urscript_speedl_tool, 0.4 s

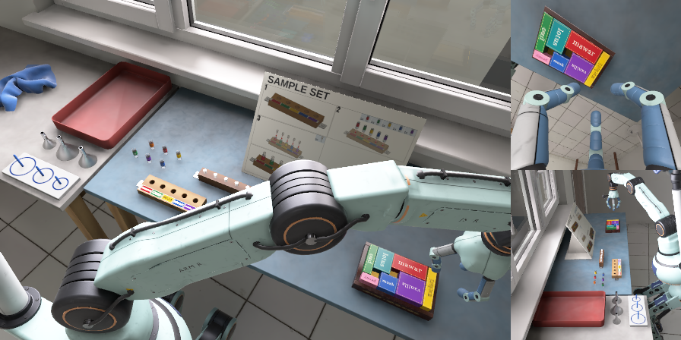R 421 678 276, -1 100 1, 91 1 -41, 52, tips 0 -35 147, 29 17 146, -29 17 146. Base. Camera 830, 2 78 62, 100 -2 0

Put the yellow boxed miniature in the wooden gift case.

speedl(in_tool([-0.050, -0.008, -0.046, -0.02, 0.00, 0.00]), a=5)
rq_move(94)
set_thumb([0.000, -0.019, 0.000])
set_index([0.018, 0.009, 0.000])
set_middle([-0.016, 0.009, 0.000])
set_base([0.000, 0.000, 0.000])
